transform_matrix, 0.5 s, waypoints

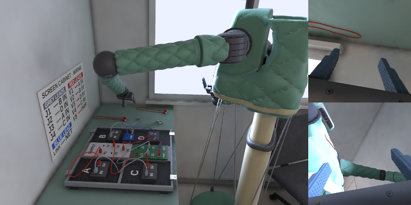R 244 -189 1178, 20 47 86, 98 -15 -14, 110. L 765 56 1002, 17 -70 -69, 97 24 0, 71. Base. Camera -108 1272 1664, 44 -80 -41, -88 -48 1
right matrix: -0.060 0.979 0.197 0.244 -0.871 -0.148 0.468 -0.189 0.487 -0.143 0.861 1.178; gripper: 0.110
left matrix: -0.169 0.971 0.172 0.765 0.673 0.241 -0.700 0.056 -0.720 -0.002 -0.694 1.002; gripper: 0.071
base: 0.000 0.000 0.000

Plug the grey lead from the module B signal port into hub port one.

left matrix: -0.251 0.921 0.298 0.744 0.429 0.382 -0.819 0.052 -0.868 -0.078 -0.491 0.990; gripper: 0.031
